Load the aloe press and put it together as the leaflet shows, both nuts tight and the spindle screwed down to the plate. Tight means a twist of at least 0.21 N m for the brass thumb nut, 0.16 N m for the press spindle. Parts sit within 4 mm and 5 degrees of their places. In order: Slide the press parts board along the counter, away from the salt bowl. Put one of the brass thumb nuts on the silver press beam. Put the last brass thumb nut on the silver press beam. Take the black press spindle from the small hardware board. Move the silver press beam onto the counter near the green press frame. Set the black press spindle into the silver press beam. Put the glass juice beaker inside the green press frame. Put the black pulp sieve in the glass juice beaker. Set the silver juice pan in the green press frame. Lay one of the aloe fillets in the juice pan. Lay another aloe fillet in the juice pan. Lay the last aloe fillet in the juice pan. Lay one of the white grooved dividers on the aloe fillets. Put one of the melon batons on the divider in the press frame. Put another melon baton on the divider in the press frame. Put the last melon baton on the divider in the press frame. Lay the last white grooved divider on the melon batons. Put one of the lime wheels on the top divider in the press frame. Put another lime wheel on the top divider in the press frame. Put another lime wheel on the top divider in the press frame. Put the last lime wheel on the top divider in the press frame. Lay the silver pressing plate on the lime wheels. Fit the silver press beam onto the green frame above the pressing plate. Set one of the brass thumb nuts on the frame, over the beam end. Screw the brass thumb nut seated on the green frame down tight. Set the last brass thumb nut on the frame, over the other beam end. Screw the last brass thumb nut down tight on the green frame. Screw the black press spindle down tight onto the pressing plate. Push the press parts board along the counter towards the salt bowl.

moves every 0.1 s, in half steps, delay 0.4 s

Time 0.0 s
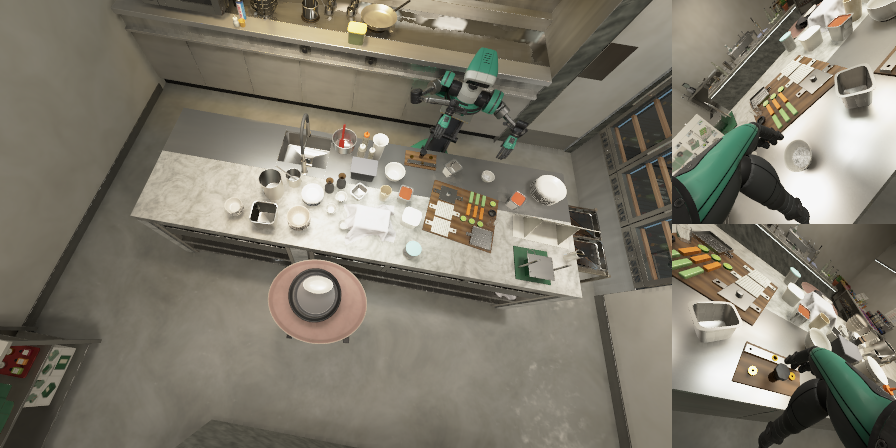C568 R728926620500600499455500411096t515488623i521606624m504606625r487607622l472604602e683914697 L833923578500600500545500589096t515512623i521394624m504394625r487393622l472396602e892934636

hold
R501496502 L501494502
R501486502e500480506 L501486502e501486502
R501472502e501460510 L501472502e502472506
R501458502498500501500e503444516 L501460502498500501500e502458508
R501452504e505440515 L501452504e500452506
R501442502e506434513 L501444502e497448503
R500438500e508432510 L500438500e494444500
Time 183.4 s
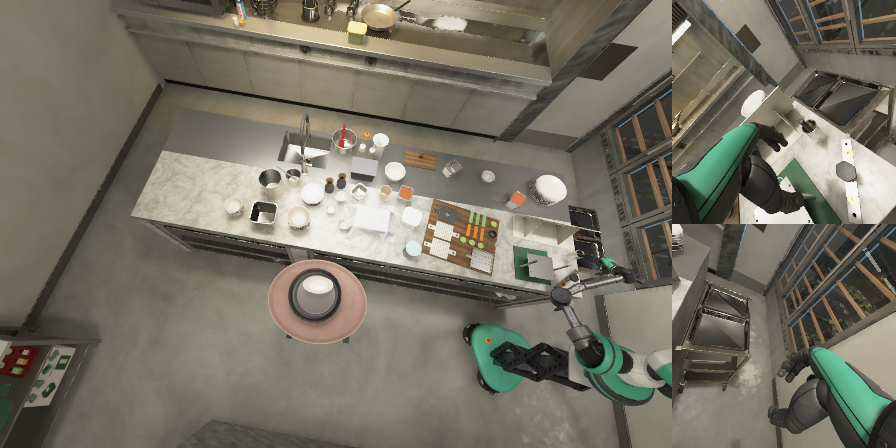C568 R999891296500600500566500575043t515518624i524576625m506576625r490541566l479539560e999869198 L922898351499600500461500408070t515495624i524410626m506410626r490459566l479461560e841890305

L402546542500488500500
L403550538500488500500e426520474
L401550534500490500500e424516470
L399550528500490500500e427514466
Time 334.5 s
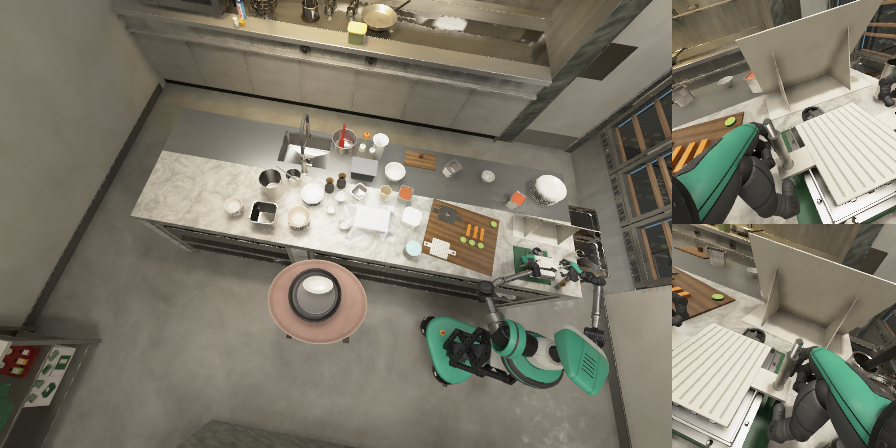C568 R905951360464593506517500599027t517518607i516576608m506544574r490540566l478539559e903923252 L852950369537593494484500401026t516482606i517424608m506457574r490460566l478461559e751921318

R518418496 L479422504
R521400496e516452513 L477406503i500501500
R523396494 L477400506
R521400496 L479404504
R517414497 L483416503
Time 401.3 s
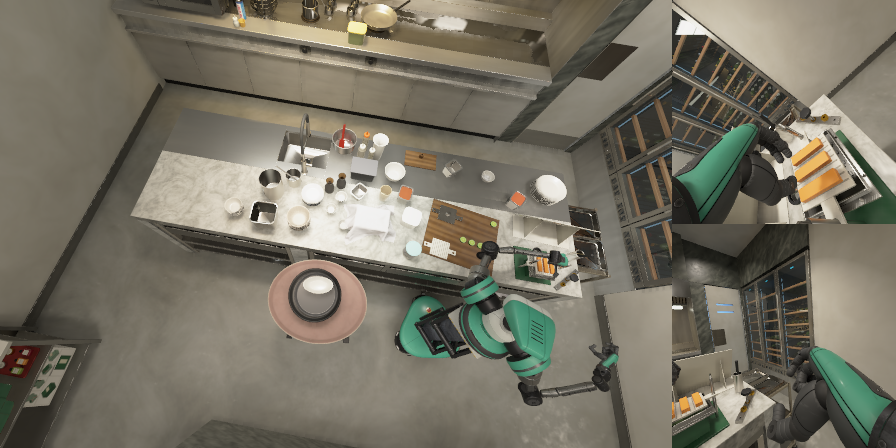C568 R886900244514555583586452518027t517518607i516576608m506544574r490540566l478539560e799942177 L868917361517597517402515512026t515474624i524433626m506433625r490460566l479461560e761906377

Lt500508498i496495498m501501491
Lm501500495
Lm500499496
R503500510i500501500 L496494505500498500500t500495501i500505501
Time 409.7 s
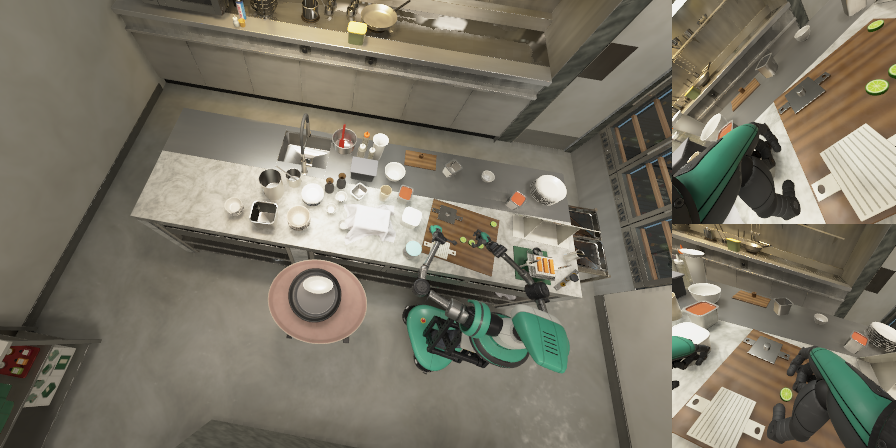C568 R742915397465593512534500594027t517518607i516577608m506544574r490540566l478539560e813896314 L692944415500600500467500406027t516482606i516424607m506456574r490460566l478460559e644900318

R495592487e518518495 L489588478
R494600485 L495586487
R495604487 L498568494
R492604486 L499550498
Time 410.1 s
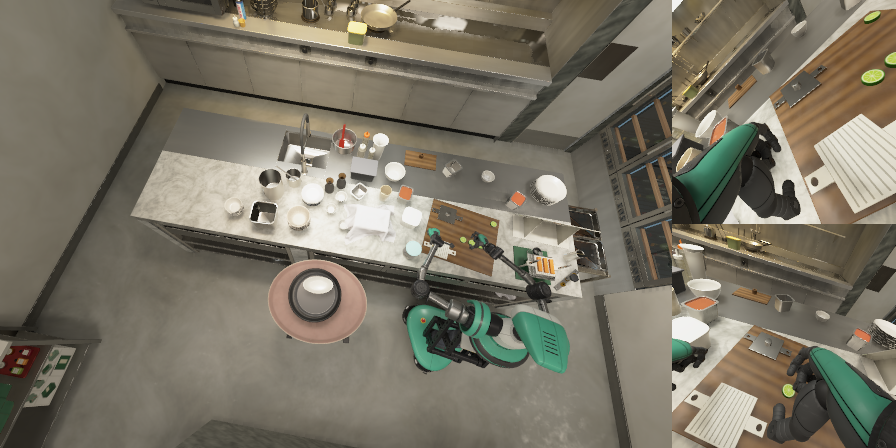C568 R741923396465593513534500594027t517518607i516577608m506544574r490540566l478539560e815896314 L690953412500600500467500406027t516483606i516424607m506456574r490460566l478460559e642900316

R493602488 L500524500
R495598487e495540491
R496590491e493534492 L500500500
R499578496e490530491
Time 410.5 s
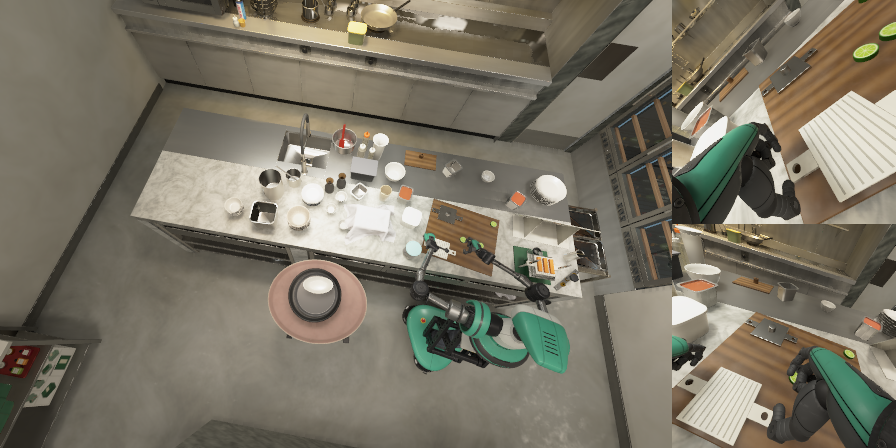C568 R740943394465593513534500594027t517518607i516577608m506544574r490540566l478539560e817902313 L689968409500600500466500406027t516483606i516424607m506456574r490460566l478460559e642902314

R500560500
R502542499
R501522497
hold
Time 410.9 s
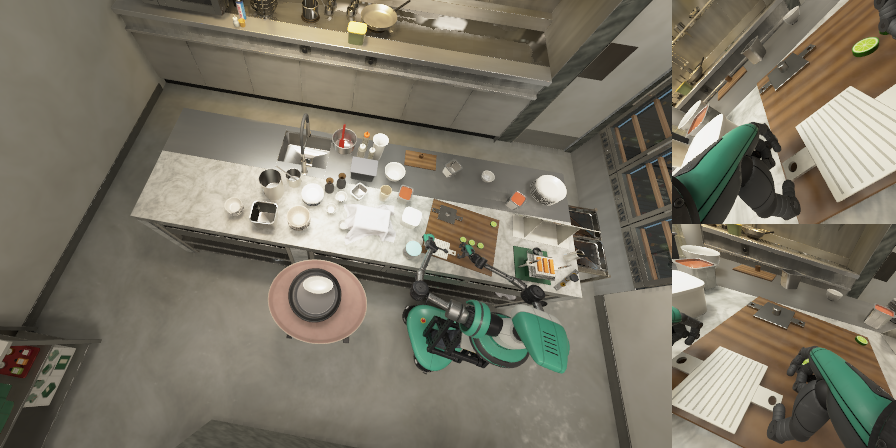C568 R739963392465593512534500594027t517518607i516577608m506544574r490540566l478539560e816911311 L689970409500600500467500406027t516483606i516424607m506456574r490460566l478460559e642903314

hold
hold
hold
R501510502 L498514501
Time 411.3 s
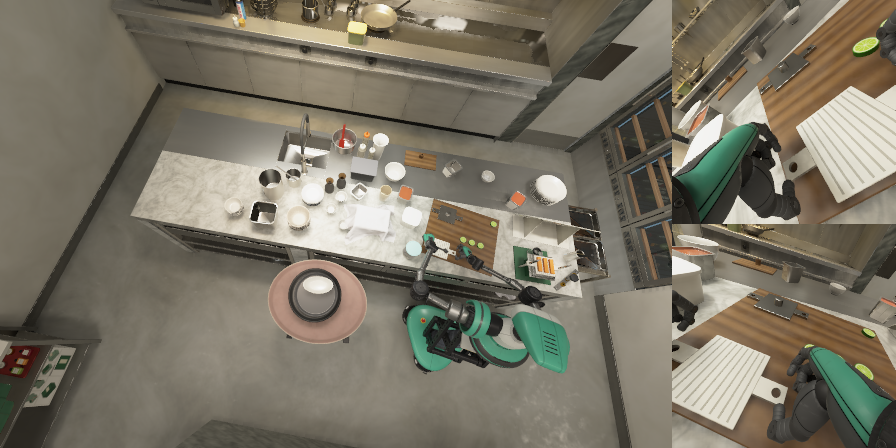C568 R739970392465593513534500594027t517518607i516577608m506544574r490540566l478539560e815915309 L689970410500600500467500406027t516483606i516424607m506456574r490460566l478460559e642903314

R501522504 L494528502
R501530502 L494536500
R499528503 L497530499
R498526501 L499518498
R500520500
R502512499
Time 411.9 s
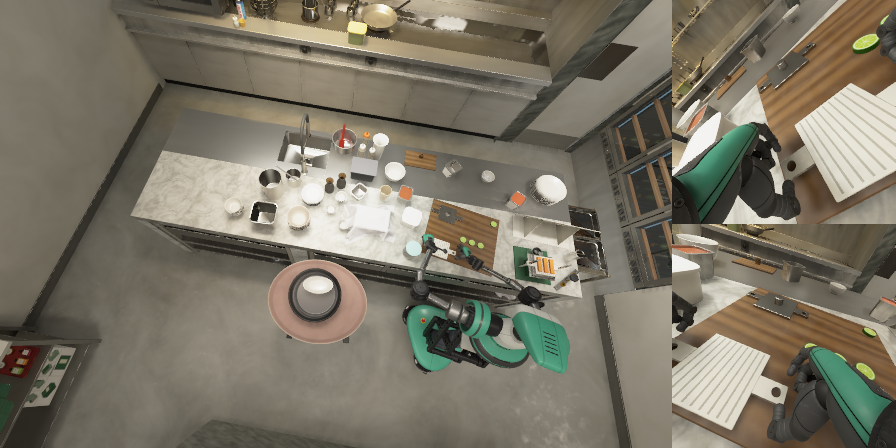C568 R739972392465593513534500594027t517518607i516577608m506544574r490540566l478539560e814916309 L689973410500600500467500406027t516483606i516424607m506456574r490460566l478460559e643904315

R502504499
hold
Rt500503500i500497500 Lt500497500i500503500
Rt500505500i500495500 Lt500495500i500505500
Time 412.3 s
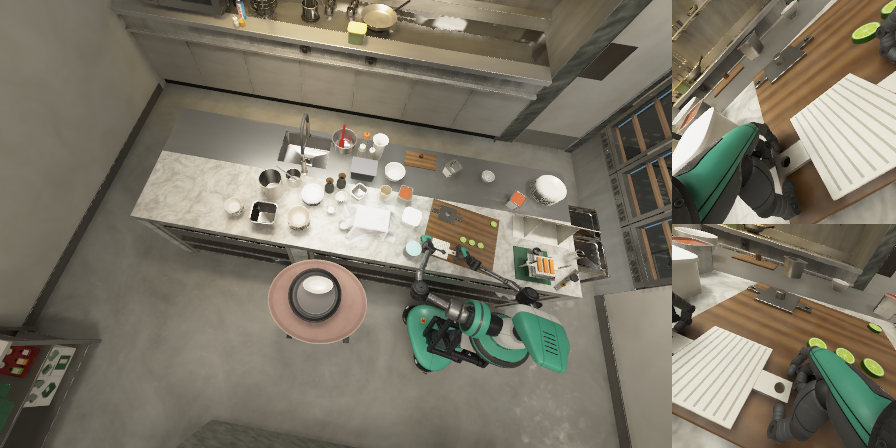C568 R739978392465593512534500594027t517518607i516577608m506544574r490540566l478539560e812918308 L688977410500600500467500406027t516483606i516424607m506456574r490460566l478460559e643906315

hold
Ri501495500 Lt501497500i501505500
Ri501495500 Li501505500
Rt500501500i501495500 Li501505500
Rt499497500i500495500 Lt500497500i500505500
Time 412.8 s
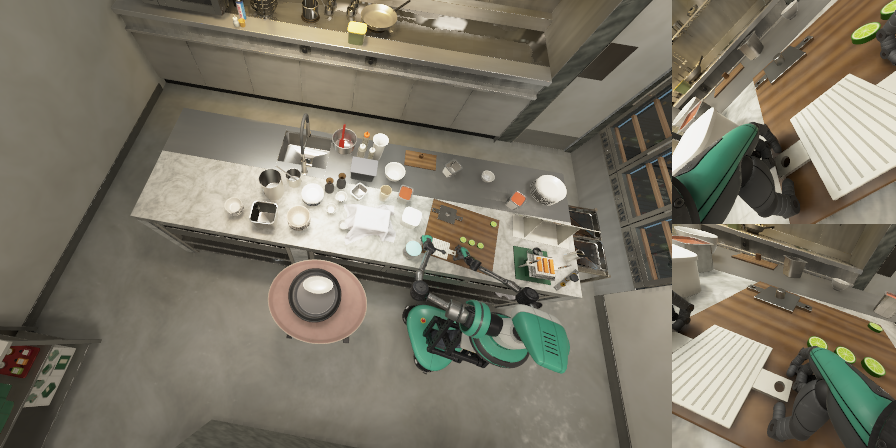C568 R739978392465593513534500594025t517519607i516575608m506544574r490540566l478539560e812919308 L688977410500600500467500406025t516481606i516426607m506456574r490460566l478460559e643906315

Rt500499500i499500500 Lt500501500i499500500
Rt500508498i501494497m500500499r500500498l501500499 Lt500493498i501506497m500500499r500500499l501500499
Rt501516495i503487493m500500497r500500497l501500497 Lt501486495i502513493m500500497r500500497l501500497
Rt501520493i503483491r500500497 Lt502480492i504518490
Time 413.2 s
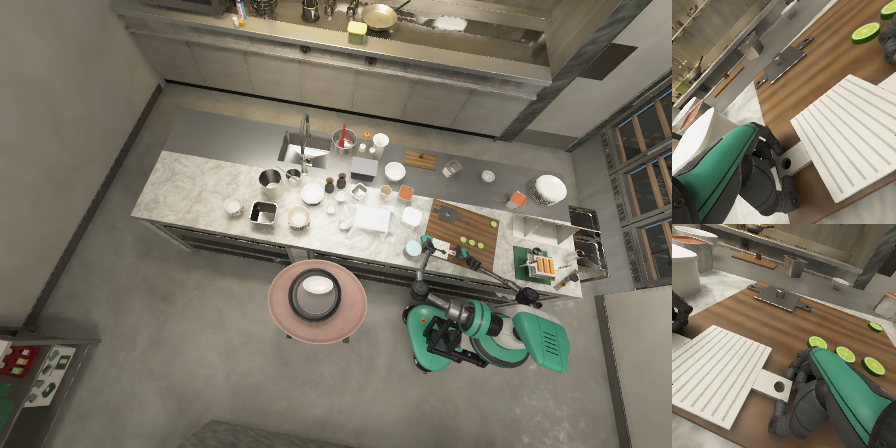C568 R739978392465593513534500594018t517522606i517568608m506544574r490540566l478539560e812919308 L688977410500600500467500406018t517477606i518432608m506456574r490460566l478460559e643906315

Rt500515495i502486493m500500497r500500497l501500497 Lm500500497r500500497l501500497
Rt500512496i502488495m500500497r500500497 Lt501479492i503520490m500500497r500500497
Rt501512496i503487494m500500497r500500497l500500498 Lt500480491m500500497l500500498
Rt501514494i503485492m500500497r500500497l500500498 Lm500500497r500500497l500500498
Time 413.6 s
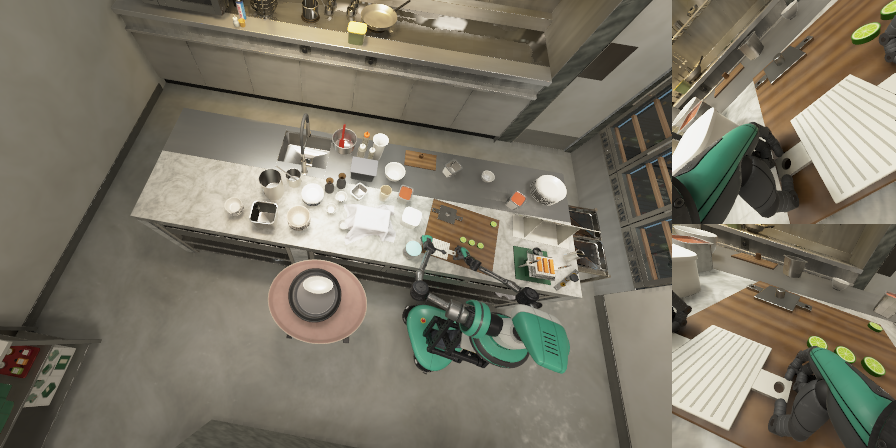C568 R739978392465593513534500594016t518524606i518567607m506544572r490540564l479539558e812919308 L688977410500600500467500406016t517476606i517433607m506456572r490460564l479460557e643906315

Rt501516493i503483491m500500497l500500498 L504502499
R498490501t501518492i503482490m500500497r500501497l500501498 L504492499m500500497r500499497l500499498
R498472501m500500497l500501498 L504472499500502500500
R499444503e513472512 L502444499t500480490m501500497r500499498l500499498
